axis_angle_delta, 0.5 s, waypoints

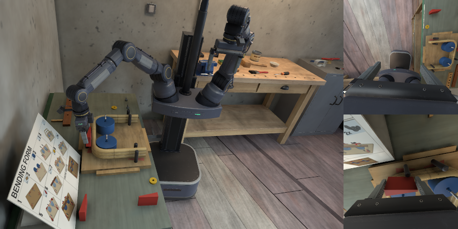R 482 -556 864, -1 14 -99, -100 -7 0, 79. L 446 21 1259, 0 0 -100, 0 -100 0, 110. Base. Camera 1370 -349 1601, -83 17 -54, 9 98 16

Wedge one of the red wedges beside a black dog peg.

right position: -1.2 -0.1 -5.8; rotation: 0.72 0.69 -0.07 0.1; gripper: 6.9
left position: 0.0 0.0 0.0
base: 0.0 0.0 0.0
